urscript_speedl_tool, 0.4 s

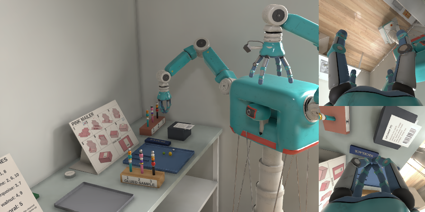R 4 703 2044, 1 100 0, 56 0 -83, 5, tips 0 -9 123, 9 0 123, 0 9 124, -9 0 123. L 377 314 1231, -1 100 0, -75 -1 67, 126, tips 0 73 123, 73 0 123, 0 -73 123, -73 0 123. Base. Camera 1713, -1 31 95, 100 4 0

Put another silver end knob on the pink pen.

speedl(in_tool([-0.056, 0.121, 0.068, 0.01, -0.01, -1.30]), a=5) # right
rq_move(245) # right
set_thumb([0.000, 0.000, 0.000]) # right
set_index([0.000, 0.000, 0.000]) # right
set_middle([0.000, 0.000, 0.000]) # right
set_ring([0.000, 0.000, 0.000]) # right
speedl(in_tool([0.000, 0.000, 0.000, 0.00, 0.00, 0.00]), a=5) # left
rq_move(0) # left
set_thumb([0.000, 0.000, 0.000]) # left
set_index([0.000, 0.000, 0.000]) # left
set_middle([0.000, 0.000, 0.000]) # left
set_ring([0.000, 0.000, 0.000]) # left
set_base([0.000, 0.000, 0.000])
